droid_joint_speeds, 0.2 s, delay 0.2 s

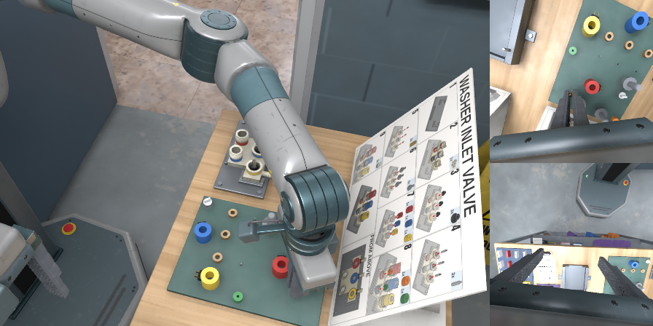R joints 101 56 -81 124 -74 101 -109, 476 -278 238, 0 0 -100, 0 100 0, 128. L joints 81 3 -82 54 -102 91 -94, 741 -11 45, 0 0 -100, -58 81 0, 7. Torso joints 712. Camera 777 -346 776, -23 59 -78, 93 36 0

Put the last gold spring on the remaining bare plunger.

[0.00, -0.01, 0.00, 0.00, 0.00, 0.00, 0.00, 0.00, 0.00, 0.60, 0.04, 1.00, 0.11, 0.13, 0.03, 0.95, 0.000]
